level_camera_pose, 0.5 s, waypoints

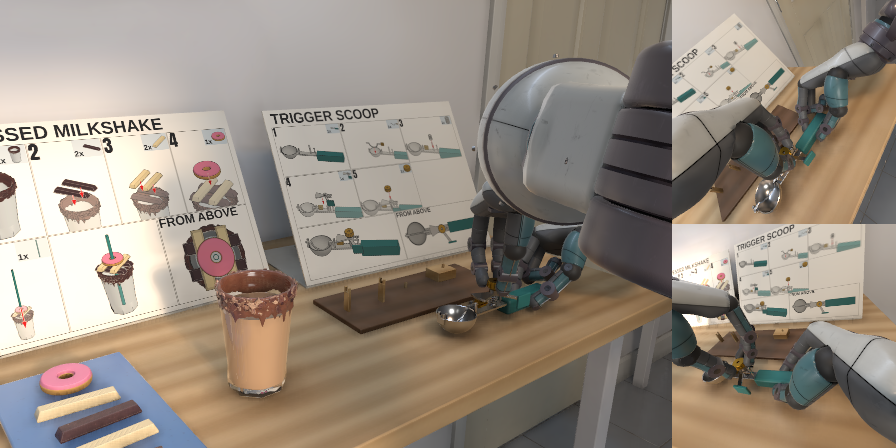R 301 379 901, -57 71 -40, -58 0 82, 10, tips 24 36 153, 24 77 155, 9 55 78. L 237 333 847, 0 100 0, 14 0 -99, 12, tips 26 -44 153, 34 -77 155, 8 -75 154. Camera 396, 1 29 96, 100 -2 0
R575595475443571460442500582010t500500500i500500500m500500500 L559583462500600500514500401012t500500500i500500500m500500500

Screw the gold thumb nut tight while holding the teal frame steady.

R575597475444572459442501582000t498512497i501488497m500499501 L559583462500600499513499401033t496512499i499493500m500489501
